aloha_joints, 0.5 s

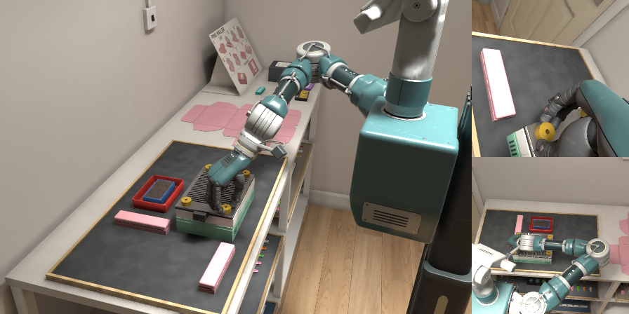R joints 98 42 -106 131 59 -50 50, 407 25 109, 0 0 -100, 62 79 0, 18, tips 14 30 124, 24 62 125, 6 63 125, -10 43 56, -22 42 51. Torso joints 642. Base. Camera 21 855 743, 35 -81 -48, -91 -41 2
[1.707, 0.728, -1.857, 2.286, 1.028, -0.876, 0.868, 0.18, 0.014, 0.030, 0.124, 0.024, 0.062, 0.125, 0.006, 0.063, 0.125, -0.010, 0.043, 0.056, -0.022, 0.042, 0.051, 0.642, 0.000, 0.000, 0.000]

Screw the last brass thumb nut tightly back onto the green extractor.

[1.551, 0.621, -1.731, 2.346, 0.789, -1.326, 1.426, 0.03, 0.020, 0.048, 0.118, 0.022, 0.053, 0.123, 0.006, 0.054, 0.121, -0.010, 0.043, 0.055, -0.021, 0.042, 0.051, 0.651, 0.000, 0.000, 0.000]
